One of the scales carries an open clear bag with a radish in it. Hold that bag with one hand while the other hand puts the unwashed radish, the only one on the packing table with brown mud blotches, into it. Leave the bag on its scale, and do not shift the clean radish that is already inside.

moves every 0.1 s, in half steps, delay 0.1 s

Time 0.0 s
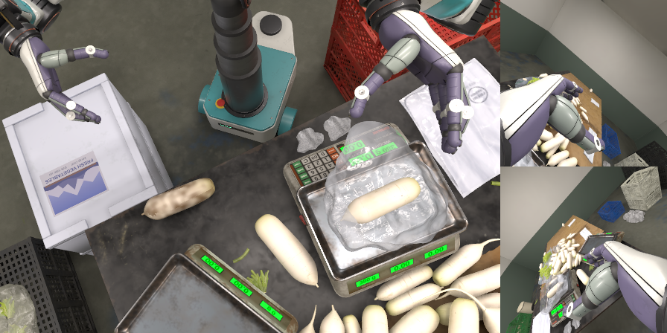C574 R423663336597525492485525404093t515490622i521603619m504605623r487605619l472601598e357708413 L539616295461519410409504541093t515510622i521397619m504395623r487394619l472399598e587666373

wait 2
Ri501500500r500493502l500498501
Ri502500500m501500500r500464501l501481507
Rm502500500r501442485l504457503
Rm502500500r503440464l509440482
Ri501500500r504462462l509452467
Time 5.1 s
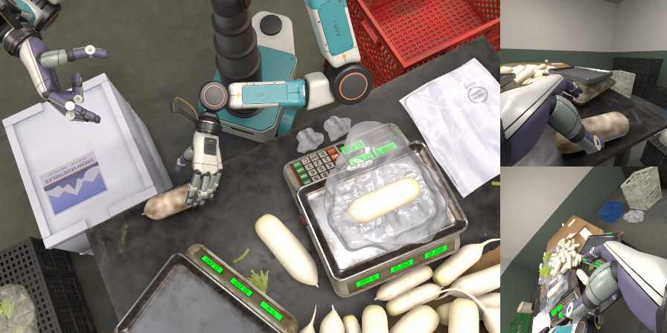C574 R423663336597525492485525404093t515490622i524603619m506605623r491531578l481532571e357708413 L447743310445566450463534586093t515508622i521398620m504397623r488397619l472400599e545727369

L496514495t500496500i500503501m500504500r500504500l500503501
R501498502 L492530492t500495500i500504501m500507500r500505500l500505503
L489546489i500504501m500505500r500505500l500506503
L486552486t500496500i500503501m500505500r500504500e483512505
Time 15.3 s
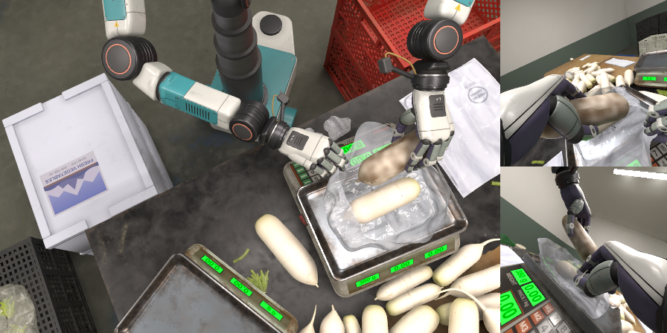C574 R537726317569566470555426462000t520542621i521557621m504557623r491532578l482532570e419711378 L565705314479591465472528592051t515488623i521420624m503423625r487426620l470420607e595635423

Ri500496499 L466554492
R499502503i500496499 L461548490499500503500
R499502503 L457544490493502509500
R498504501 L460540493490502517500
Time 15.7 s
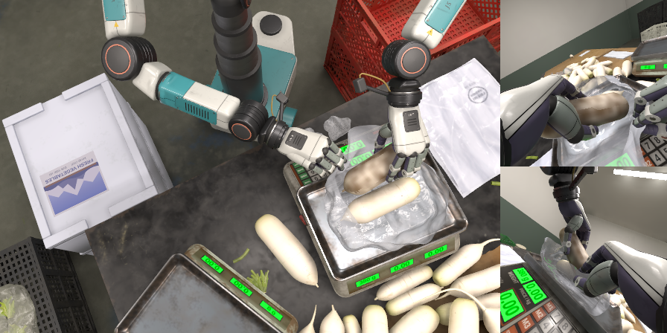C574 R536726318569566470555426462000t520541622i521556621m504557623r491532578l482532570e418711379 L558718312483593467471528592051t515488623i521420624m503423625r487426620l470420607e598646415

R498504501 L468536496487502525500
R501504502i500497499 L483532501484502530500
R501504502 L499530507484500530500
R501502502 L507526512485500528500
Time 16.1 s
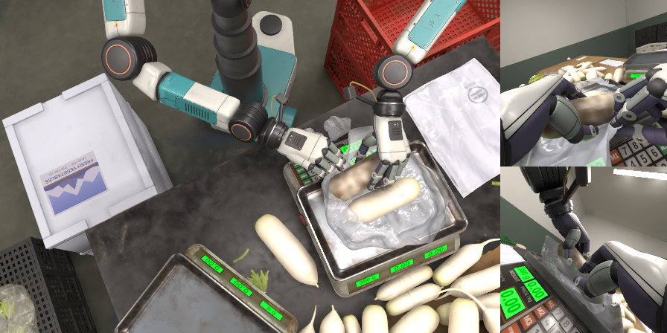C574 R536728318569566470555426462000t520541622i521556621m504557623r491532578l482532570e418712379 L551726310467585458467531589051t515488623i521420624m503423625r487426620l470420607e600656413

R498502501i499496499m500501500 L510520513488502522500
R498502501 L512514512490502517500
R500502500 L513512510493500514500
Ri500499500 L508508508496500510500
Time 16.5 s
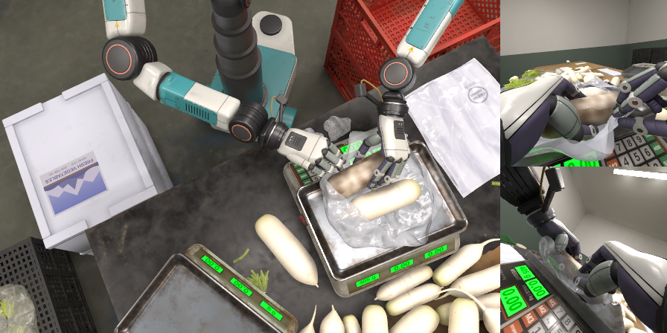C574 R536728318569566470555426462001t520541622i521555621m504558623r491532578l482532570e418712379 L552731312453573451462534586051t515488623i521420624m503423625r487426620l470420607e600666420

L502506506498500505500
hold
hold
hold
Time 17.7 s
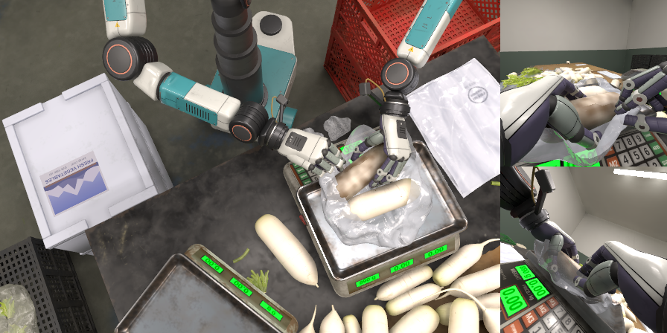C574 R536729318569566470555426462001t520541622i521555621m504558623r491532578l482532570e418712379 L553733313450570449461534586064t517499622i521418624m502422625r488435618l471420607e600671423

Lr498484501
Lr499493500
Lr501502500
Lr502510499
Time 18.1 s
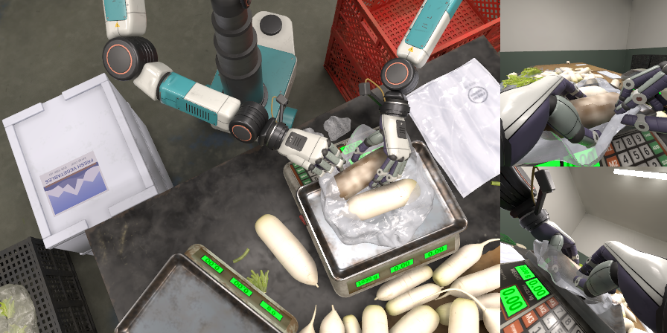C574 R536729318569566470555426462001t520541622i521555621m504558623r491532578l482532570e418712379 L553733313450570449461534586062t516497623i521418624m502422626r486420620l470419607e600671423

Lr501507500
hold
Lr500502500
Lr500503499
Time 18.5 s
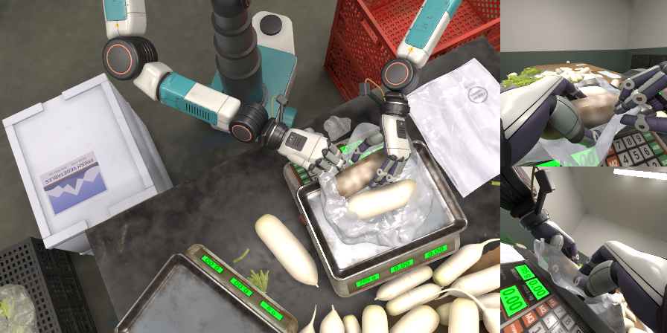C574 R536729318569566470555426462001t520541622i521555621m504558623r491532578l482532570e418712379 L553732313450570449461534586062t516497623i521418624m502422626r487427620l470419607e600671423

L501492502r500504498
L501478502r500505498
L501460502
L503442503
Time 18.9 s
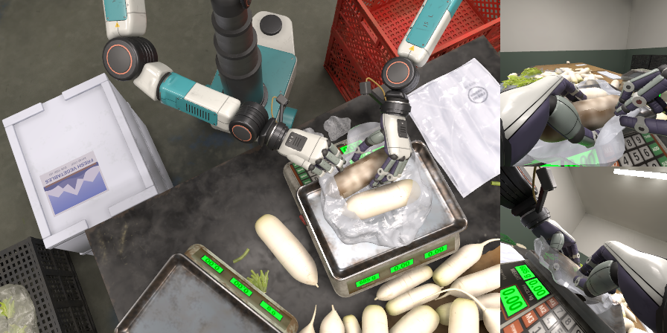C574 R536729318569566470555426462001t520541622i521555621m504558623r491532578l482532570e418712379 L553731313450570449461534586062t516498623i521418624m502422625r487429619l470419607e600670423

L511428506r501502501
L518422508t500499500r501498501
L518430508t499498500r500497501
L514448507t499498499r500497500
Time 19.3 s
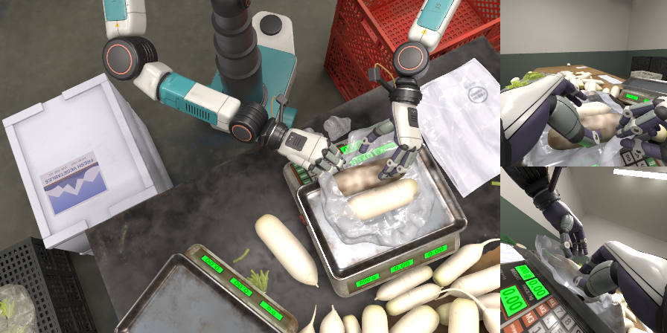C574 R536729318569566470555426462001t520541622i521555621m504558623r491532578l482532570e418712379 L556716314450570449461534586062t516497623i521418624m502422625r488431619l470419607e600659428

L508468503
L504486500
hold
hold
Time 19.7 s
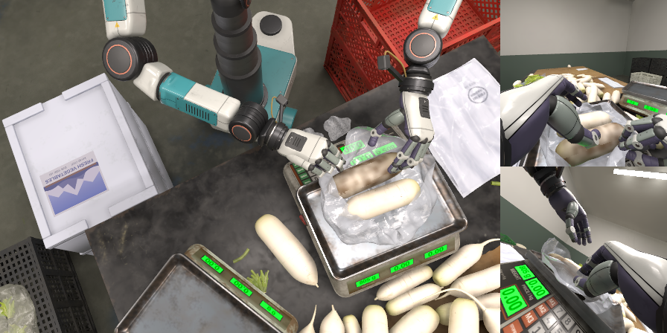C574 R536729318569566470555426462001t520541622i521555621m504558623r491532578l482532570e418712379 L558709315450570449461534586060t515495622i521418624m502422625r488428619l470419607e599653430

R498500501
R499500503
hold
R496494502t494493500i503506501m502503500 L503496501t500497500i500494499m502490497r500483500l502492497
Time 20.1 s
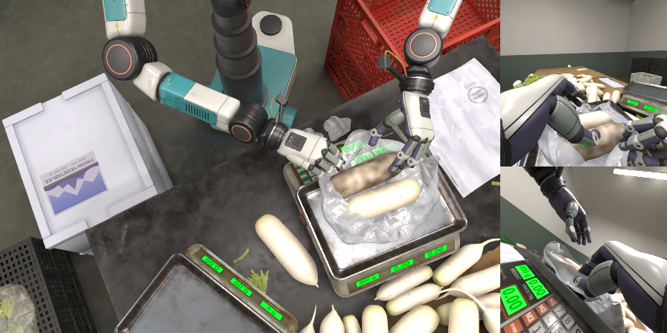C574 R536729318569566470555426462001t520541622i521555621m504558623r491532578l482532570e418712379 L558709315450570449461534586060t515495622i521418624m502422625r488428619l470419607e599654431

R489486505t493488500i504511502m502506500 L505488502t500501500i500490499m502486497r500481501l502491497
R480474508t495485500i503513501m502509500 L511478506t500505500i500488498m501485498r500480500l501489496
R469460513t499488500i501511500m501510500 L516470508t500509500i500489498m500488499r500486500l500490496
R462446518t501490500i499510500m500511500 L521466509t500509500i500492498m500491500r500490500l500491496
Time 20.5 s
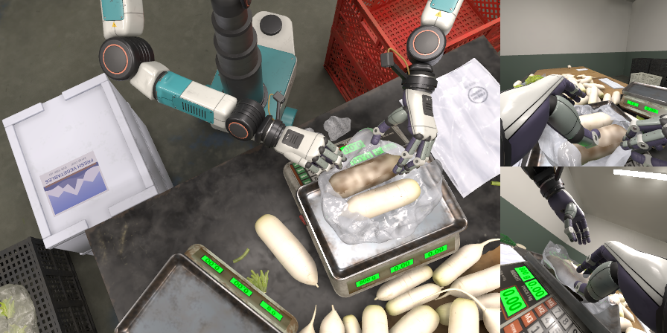C574 R534726319569566470555426462019t514531622i525565623m506564623r491532578l482532570e415712379 L559706315450570449461534586072t515496622i521409622m504409623r488410620l472410604e598652432

R456434520t501490500i499510500m500511500 L524462510m500494500
R455428521t501489500i499510500m500511500 L524460512
R458428519t500489500i500510500m500511500 L522464511
R467440516i500507500 L518472506
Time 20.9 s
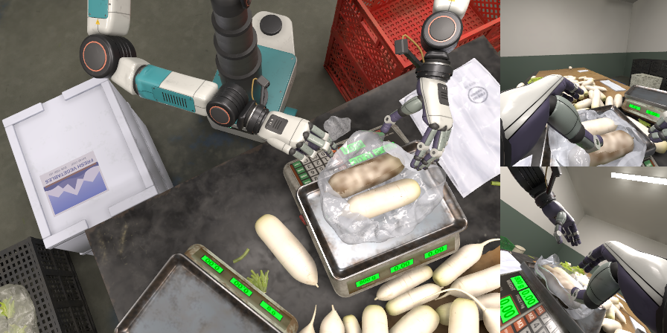C574 R525712323569566470555426462045t515518622i524578623m506577623r491532578l482532570e405709379 L564699318450570449461534586089t515505622i521401621m504400623r488400620l472402600e596646437

R477456512 L514480503
R486472508 L508486503
L503492503
hold
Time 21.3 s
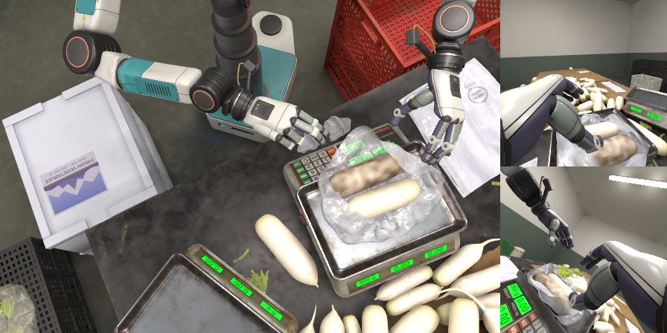C574 R519702325569566470555426462059t515511622i524585623m506585623r491532578l482532570e398705378 L567694318450570449461534586090t515505622i521401621m504400623r488400620l472402600e595642439

R500500500
hold
hold
hold
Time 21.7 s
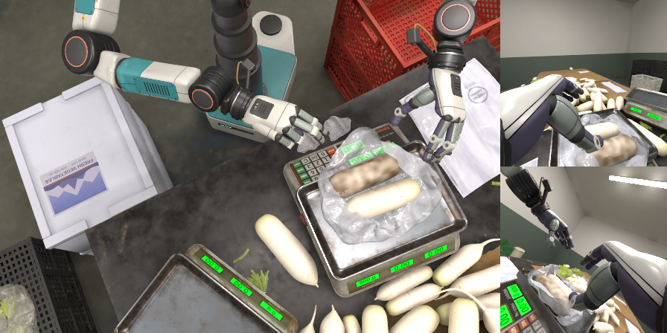C574 R519702325569566470555426462059t515511622i524585623m506585623r491532578l482532570e398705378 L567694319450570449461534586090t515505622i521401621m504400623r488400620l472402600e595642439

hold
R500500500
hold
hold
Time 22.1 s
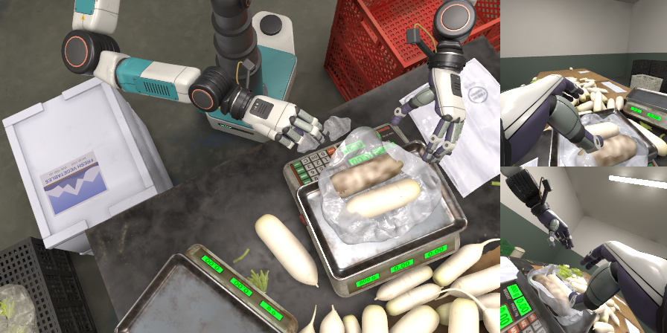C574 R519702325569566470555426462059t515511622i524585623m506585623r491532578l482532570e398705378 L567694319450570449461534586090t515505622i521401621m504400623r488400620l472402600e595642439

hold
hold
hold
hold
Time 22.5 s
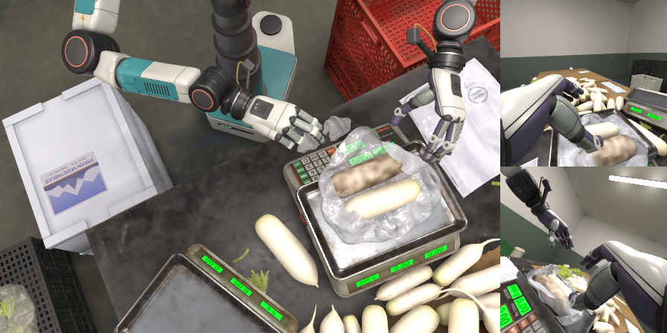C574 R519702325569566470555426462059t515511622i524585623m506585623r491532578l482532570e398705378 L567694319450570449461534586090t515505622i521401621m504400623r488400620l472402600e595642439

hold
hold
hold
hold
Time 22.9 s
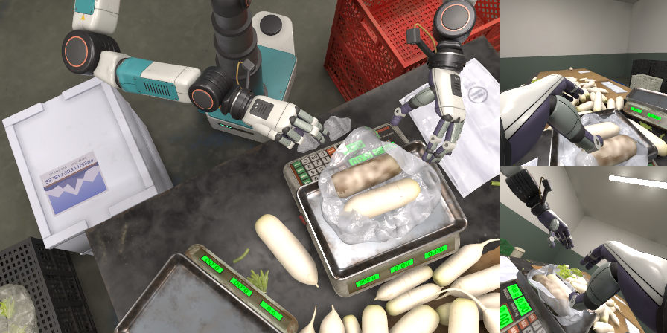C574 R519702325569566470555426462059t515511622i524585623m506585623r491532578l482532570e398705378 L567694319450570449461534586090t515505622i521401621m504400623r488400620l472402600e595642439

hold
hold
hold
hold
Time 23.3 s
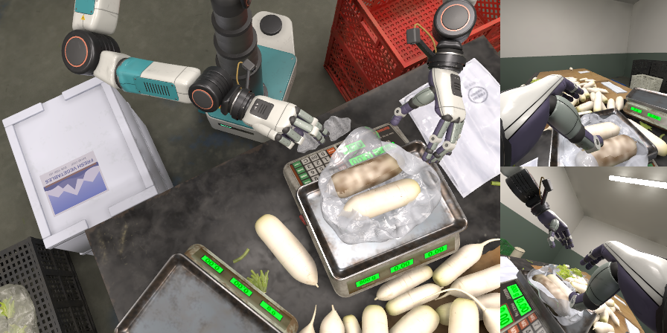C574 R519702325569566470555426462059t515511622i524585623m506585623r491532578l482532570e398705378 L567694319450570449461534586090t515505622i521401621m504400623r488400620l472402600e595642439

done
